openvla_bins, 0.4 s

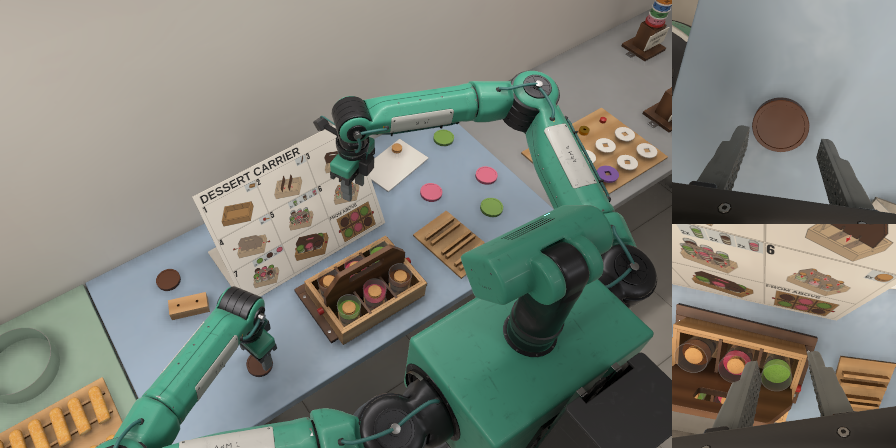R 40 -82 1376, 4 60 80, 54 -68 49, 42. L -175 284 1327, 3 59 81, -74 -53 41, 61. Base. Camera 1280, -3 -60 -80

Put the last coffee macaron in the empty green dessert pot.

161 58 173 124 85 70 98 128 128 128 128 128 128 141 128 128 128
